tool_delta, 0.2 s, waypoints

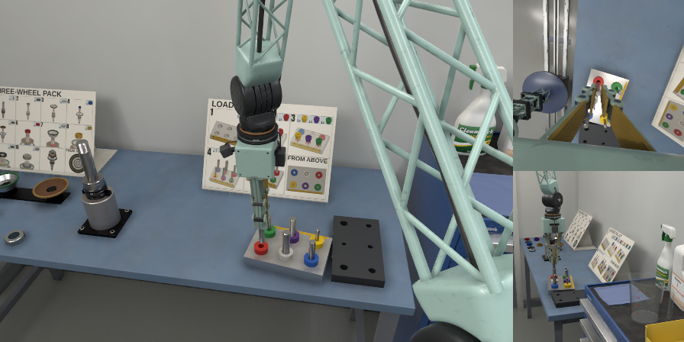R -2 673 774, 2 100 -1, 17 0 99, 13. Base. Camera 816, -1 56 83, 100 2 0

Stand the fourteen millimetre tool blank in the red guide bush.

R502500508500502500495 B500500500
